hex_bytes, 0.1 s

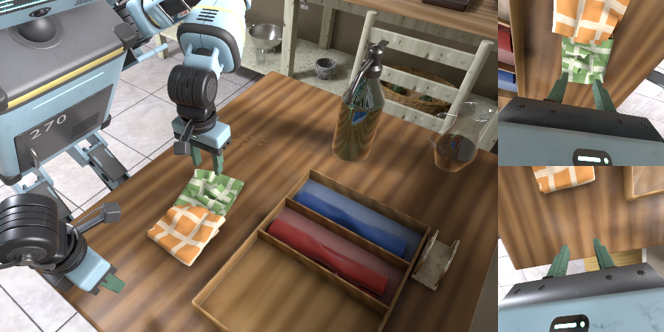R -249 585 314, 15 97 21, 81 0 -59, 45. L -94 573 578, 4 100 6, -87 0 50, 46. Base. Camera 1446, 0 71 71, 100 0 0

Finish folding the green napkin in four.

80080080080080080096A7E18038017F9833802940800800800
